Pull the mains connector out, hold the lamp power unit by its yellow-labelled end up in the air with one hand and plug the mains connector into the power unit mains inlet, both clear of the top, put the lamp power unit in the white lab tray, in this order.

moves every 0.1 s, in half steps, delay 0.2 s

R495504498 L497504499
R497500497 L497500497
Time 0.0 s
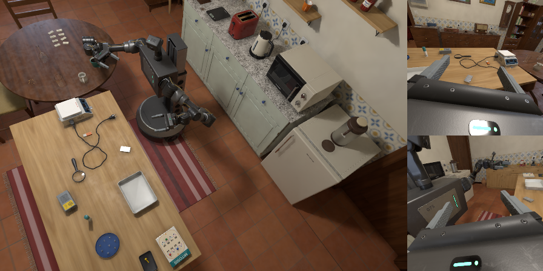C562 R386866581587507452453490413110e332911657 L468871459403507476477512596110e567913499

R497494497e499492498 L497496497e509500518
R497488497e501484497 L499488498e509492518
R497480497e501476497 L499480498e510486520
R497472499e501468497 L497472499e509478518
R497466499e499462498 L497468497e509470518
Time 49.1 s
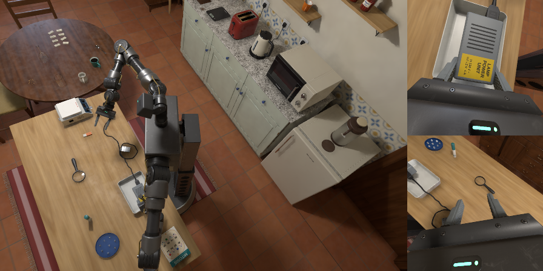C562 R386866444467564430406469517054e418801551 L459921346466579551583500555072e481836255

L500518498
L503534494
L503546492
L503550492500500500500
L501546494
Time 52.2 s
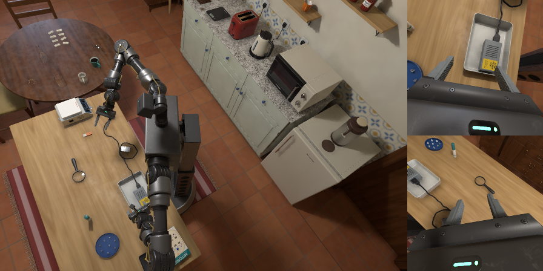C562 R386866444467564430406469517054e418801551 L450902326466579551584501555094e496804251

hold
hold
hold
hold
hold
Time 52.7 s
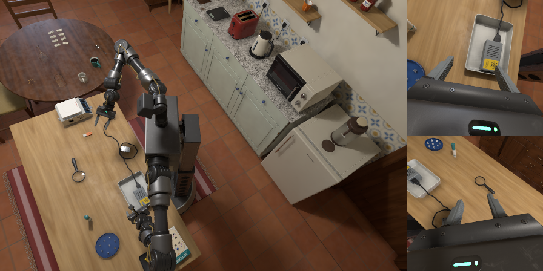C562 R386866444467564430406469517054e418801551 L450902326466579551583501555094e496804251

hold
hold
hold
hold
hold
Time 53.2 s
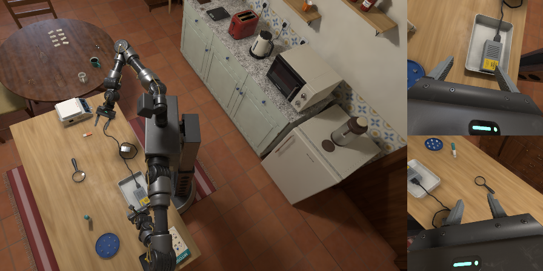C562 R386866444467564430406469517054e418801551 L450902326466579551583501555094e496804251

done
